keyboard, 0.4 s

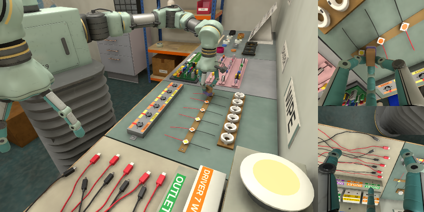R -261 247 309, 0 100 0, 73 0 69, 142, tips 0 -82 147, 71 41 147, -71 41 147. L 191 411 746, 0 100 0, -49 0 -87, 11, tips 0 16 146, 14 -10 146, -6 -3 142. Base. Camera 470, -3 56 83, 100 6 0

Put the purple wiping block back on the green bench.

L> a24 s10 e16 x11
